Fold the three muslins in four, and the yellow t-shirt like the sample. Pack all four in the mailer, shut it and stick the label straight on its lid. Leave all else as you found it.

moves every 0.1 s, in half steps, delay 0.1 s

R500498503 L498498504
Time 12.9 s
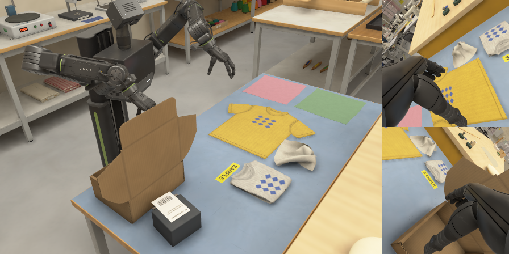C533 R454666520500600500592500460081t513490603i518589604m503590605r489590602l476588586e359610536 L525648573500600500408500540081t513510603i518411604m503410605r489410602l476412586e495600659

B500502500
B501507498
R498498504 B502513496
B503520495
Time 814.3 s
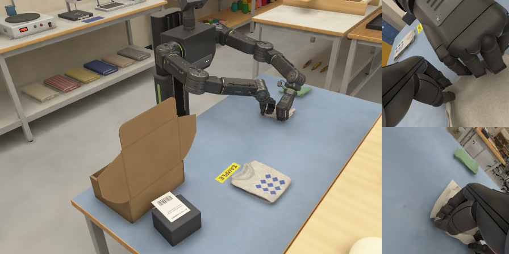C533 R585720612500600500566500575000t513528605i518541605m504541605r489539602l477540592e501658582 L601720598500600500565500576001t513471605i518455606m503458607r489462602l477460592e592666682

hold
Rt502522491i498490495m500494497 L501506504
hold
hold
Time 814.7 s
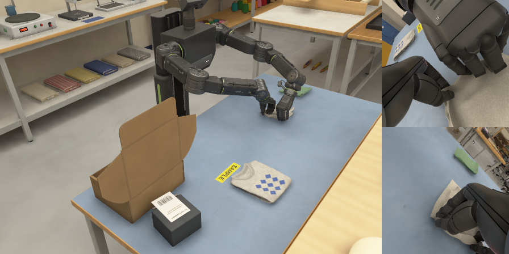C533 R585720612500600500566500575000t513530605i520540605m504542605r489539602l477540592e501658582 L601720598500600500565500576000t512468604i514456606m502460606r489462602l477460592e592666682

Ri495492496
hold
R499500501500500500500t503521492i497491496 L501502504
R500496503i500489496 L503498503
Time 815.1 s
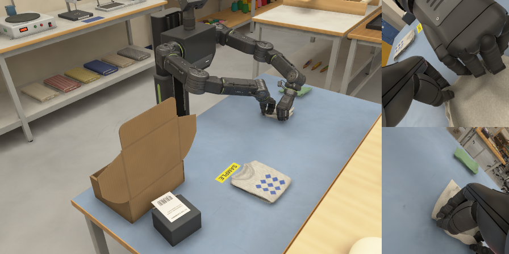C533 R585720612500600500566500575000t510530604i516540605m503542605r489539602l477540592e501658582 L601720598500600500565500576000t512468604i514456606m502460606r489462602l477460592e592666682

R501490504 L504492504
R501482504m501493498 L503484506
R501476507t504522491i496493496 L504474507
R501470507m500492497 L503470509
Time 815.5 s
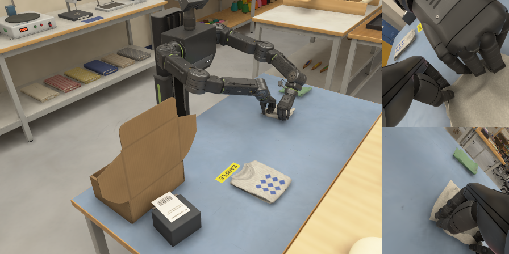C533 R585718613500600500566500575000t510530605i521537604m504542606r489539602l477540592e501658582 L602719598500600500565500576000t513468604i514456606m502460606r489462602l477460592e593666683

R501470507 L504468507
R501470507 L503468506
R501472507t505522492 L503470506
R500472506m502492496 L503472506
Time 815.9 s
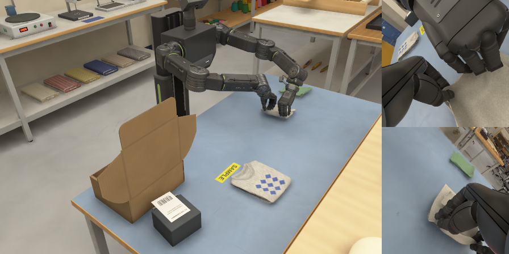C533 R586713614500600500566500575000t509530604i520536603m502542606r489539602l477540592e501655582 L602714599500600500565500576000t513468604i514456606m502460606r489462602l477460592e594663684

R501476504t505523491i496494497 L503476506
R501480504499498499500 L503480506
Ri496493497 L501486504500502500500
hold
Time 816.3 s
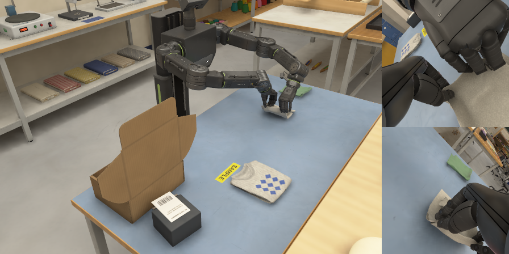C533 R586709614500600500566500575000t509531605i520537603m503542607r489539602l477540592e501653582 L603709599500600500565500576000t513468604i514456606m502460606r489462602l477460592e595661685

R499498501
hold
R497498503
hold
hold
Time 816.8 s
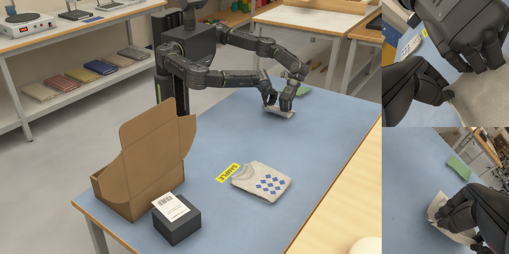C533 R586708614501600500565500576000t510531605i521537604m503542607r489539602l477540592e501653582 L603708599500600500566500575000t513468604i514456606m502460606r489462602l477460592e595661684

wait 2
R500498503
R503488506 L501488507
R505476511 L505476511
R509462516501502501500e514476509 L508462517
